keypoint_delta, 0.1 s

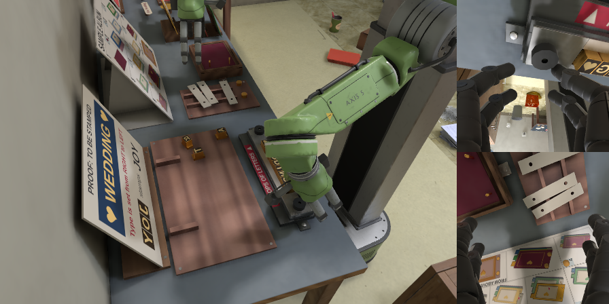R -91 483 878, 0 100 0, -2 0 -100, 126, tips 18 -74 147, 18 74 147, -18 74 147, -18 -74 147. L 196 589 426, 38 91 20, -47 0 88, 42, tips 19 29 147, 18 -29 146, -18 -28 147, -18 28 147. Base. Camera 633, 1 72 69, 100 -1 0

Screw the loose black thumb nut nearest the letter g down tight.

R499500499 L490499506488506489484506497t499499500i500500501m500500500r500500500 B500500500
